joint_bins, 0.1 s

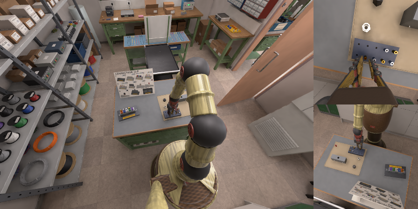R joints 8 23 42 99 -1 17 -23, 494 -68 80, -1 0 -100, 26 -97 0, 20. Torso joints 411. Base. Camera 46 176 1028, 52 -12 -85, -22 -98 0

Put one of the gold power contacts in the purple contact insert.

128 129 128 127 128 127 128 39 128 128 128 128
